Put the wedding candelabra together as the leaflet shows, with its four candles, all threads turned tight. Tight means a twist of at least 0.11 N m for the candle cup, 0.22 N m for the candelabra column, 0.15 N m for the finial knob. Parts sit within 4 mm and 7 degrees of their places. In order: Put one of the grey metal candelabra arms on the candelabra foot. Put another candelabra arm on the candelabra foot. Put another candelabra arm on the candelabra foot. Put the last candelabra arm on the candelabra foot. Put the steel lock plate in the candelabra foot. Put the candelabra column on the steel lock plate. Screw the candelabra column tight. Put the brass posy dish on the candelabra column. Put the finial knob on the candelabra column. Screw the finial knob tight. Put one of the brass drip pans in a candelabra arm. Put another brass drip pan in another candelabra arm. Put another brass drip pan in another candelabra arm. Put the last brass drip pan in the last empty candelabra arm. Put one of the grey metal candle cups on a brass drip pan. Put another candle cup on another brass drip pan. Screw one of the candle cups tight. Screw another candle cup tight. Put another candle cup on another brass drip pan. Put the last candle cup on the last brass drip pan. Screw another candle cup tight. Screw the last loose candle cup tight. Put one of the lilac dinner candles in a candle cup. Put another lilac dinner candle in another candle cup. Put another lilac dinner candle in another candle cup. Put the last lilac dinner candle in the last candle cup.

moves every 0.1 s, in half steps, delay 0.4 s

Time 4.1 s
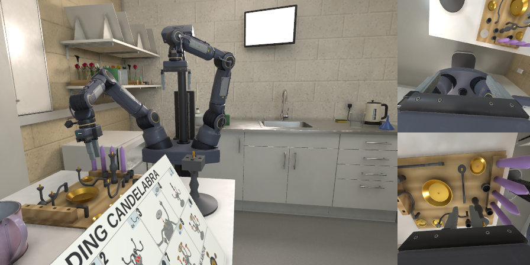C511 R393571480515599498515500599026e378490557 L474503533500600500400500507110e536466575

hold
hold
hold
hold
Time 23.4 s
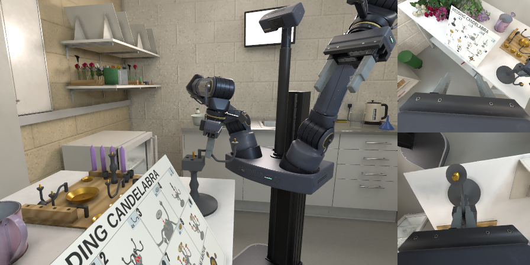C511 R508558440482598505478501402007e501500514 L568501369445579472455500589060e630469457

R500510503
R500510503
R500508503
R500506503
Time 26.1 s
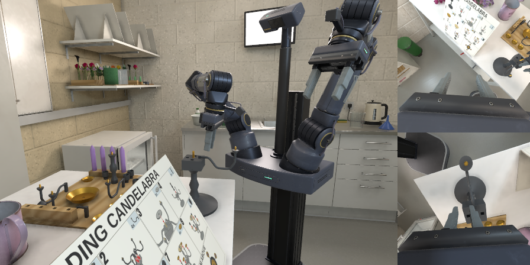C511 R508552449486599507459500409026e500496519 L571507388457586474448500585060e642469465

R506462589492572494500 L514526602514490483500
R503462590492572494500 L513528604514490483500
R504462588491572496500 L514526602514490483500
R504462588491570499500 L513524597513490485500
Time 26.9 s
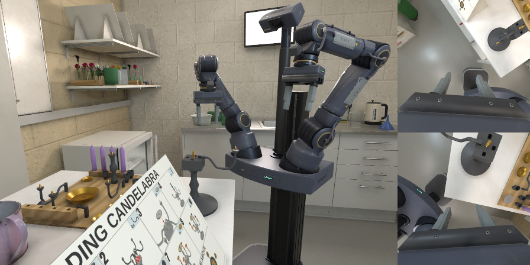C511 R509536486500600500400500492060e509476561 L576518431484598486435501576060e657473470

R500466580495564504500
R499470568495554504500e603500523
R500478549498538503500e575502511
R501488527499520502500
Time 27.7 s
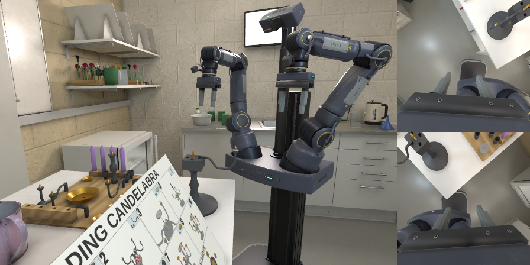C511 R510522517492599492431500572060e556468587 L578522445491599491432500573060e658474469

hold
hold
R501500498
L500500500
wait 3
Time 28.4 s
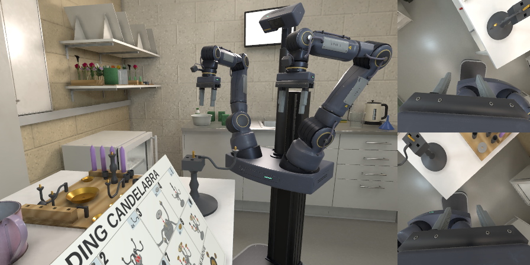C511 R509522518492599492432500573060e558469588 L578522445491599491432500573060e658474469

B500498503
B499490512
B498479525
B497467538
B496457549
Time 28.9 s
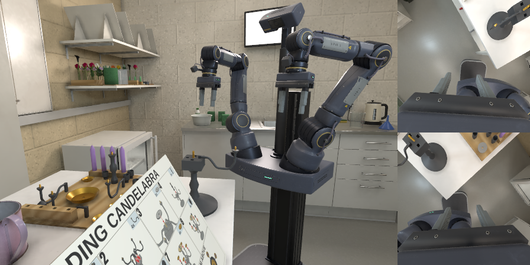C511 R509522518492599492431500573060e558469587 L578522445491599491432500573060e658474469

B496449559
B497443567
B497438573
B497436576
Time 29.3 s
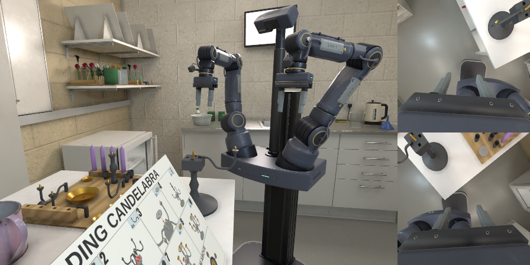C511 R505522518492599491425500567060e549469591 L579522451492599491426500567060e657474480

B497437575
B496437575
B496441570
R500500500 B497447562
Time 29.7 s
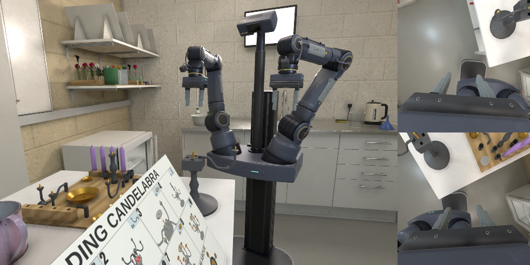C511 R493522518494599490413500550060e522469598 L579522468494599489414500550060e650474511

B497455552
B497463543
B497474531
B498486517
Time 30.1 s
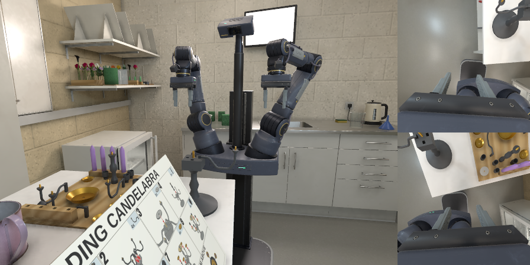C511 R480522516497599489405500530060e492469600 L576522485496599488405500530060e636474542

L507500500502500501500 B500493506
B501492501
B502483500
B503472501
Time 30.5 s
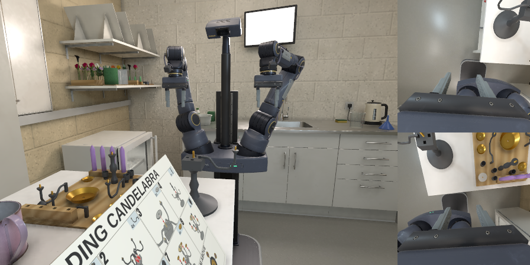C511 R474522513498599488402501519060e474469597 L572522493498599488402500519060e624474559

B503462502
B504454502
L499500502 B505447502
B506441503
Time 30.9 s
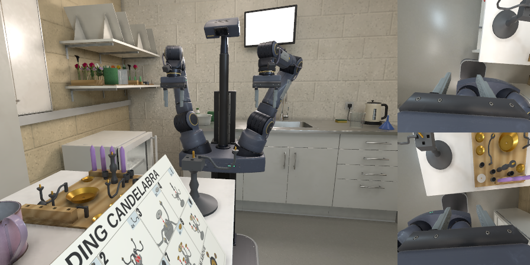C511 R470522513498599488402500518060e469469597 L569522494497599488402499519060e619474561

B506437504
B506433504
B506431503
B506433503
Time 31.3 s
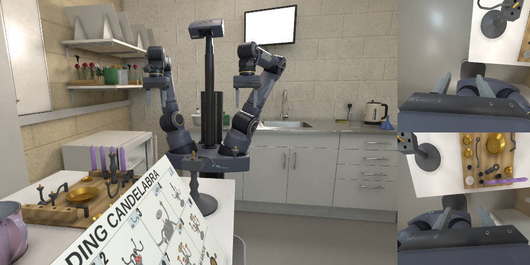C511 R449522514498599488402500518060e449469599 L547522496498599488402500518060e600474563

B506435503
B506437503
B506442503
B505449503
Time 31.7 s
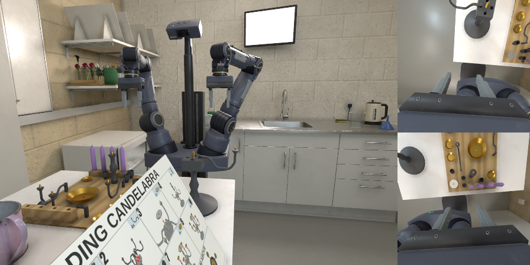C511 R420522516498599488401500517060e420469601 L519522499498599488401500517060e572474567

B504457502
B503465502
B502475502
B501485501
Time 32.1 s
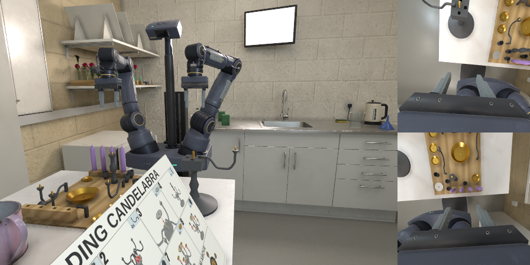C511 R394522517499599488401501516060e393469602 L493522501498599488401500516060e545474570

hold
hold
hold
hold
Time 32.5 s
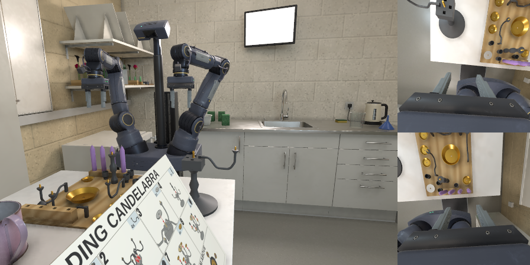C511 R381522518499599488401501515060e378469603 L480522503498599488401500516060e529474571

hold
hold
hold
R497506493 L491506496
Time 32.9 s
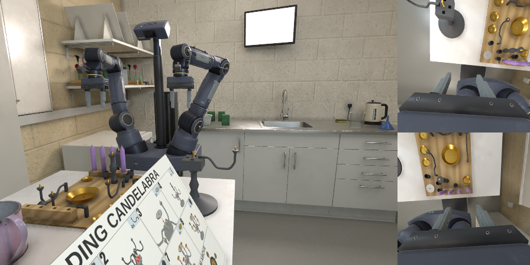C511 R382522518498599488401500515060e376469603 L480522503498599488401500516060e528474571

R493516483500500500466 L478516490500500500466
R488530465503500500500 L459532479503500500500
R484542450 L442544472
R477552438503500500500 L430552464503498500500
R474560428503500500500 L423558461504498501500
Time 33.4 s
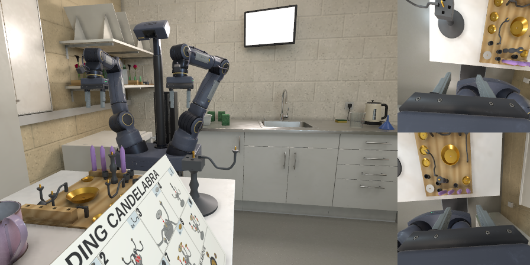C511 R381523518498599488401500515060e376468602 L479523502498599488401500516060e527473571

R475560427503502500500 L423560461504500501500
R477560428504502501500 L423560461503500500500
R477560428504500501500 L420560461503498500500
R476562430503500500500 L420560461504498501500
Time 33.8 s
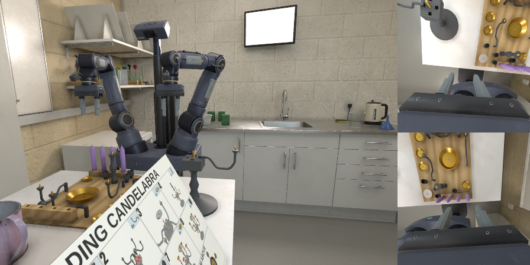C511 R378531507499600491401500515049e367468590 L468532496499600491401500515039e520469560

R474562428503500500500 L420560461
R476560430503500500500 L423558461502500501500
R477560428503500500500 L423558461503500500500
R477560428503500500500 L423560461504498501500
